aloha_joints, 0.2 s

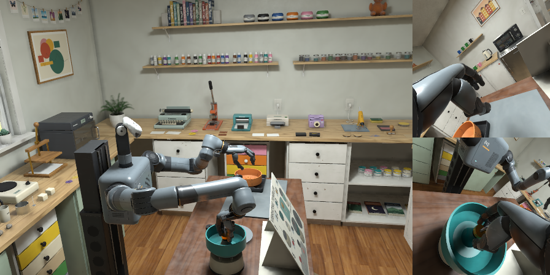R joints 100 71 -92 73 147 -101 -103, 552 -289 139, 0 1 -100, -62 78 0, 35, tips 16 21 124, 26 73 125, 6 73 125, -13 40 67. L joints 51 48 -28 122 19 -99 59, 618 184 245, 44 10 -89, -87 -20 -45, 44, tips 16 -17 123, 26 -77 125, 6 -77 125, -15 -77 121. Torso joints 543. Base. Camera 688 -1488 943, -15 94 -31, 99 15 -5
[0.897, 0.831, -0.483, 2.127, 0.330, -1.731, 1.024, 0.45, 0.016, -0.017, 0.123, 0.026, -0.077, 0.125, 0.006, -0.077, 0.125, -0.015, -0.077, 0.121, 1.752, 1.234, -1.611, 1.275, 2.557, -1.770, -1.802, 0.37, 0.016, 0.021, 0.124, 0.026, 0.073, 0.125, 0.006, 0.073, 0.125, -0.013, 0.040, 0.067, 0.543, 0.000, 0.000, 0.000]

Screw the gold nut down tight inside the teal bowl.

[0.898, 0.831, -0.484, 2.127, 0.330, -1.732, 1.024, 0.46, 0.016, -0.017, 0.123, 0.027, -0.077, 0.125, 0.006, -0.077, 0.125, -0.015, -0.077, 0.121, 1.752, 1.234, -1.611, 1.275, 2.558, -1.771, -1.800, 0.34, 0.016, 0.024, 0.124, 0.025, 0.070, 0.125, 0.006, 0.070, 0.125, -0.013, 0.040, 0.066, 0.543, 0.000, 0.000, 0.000]
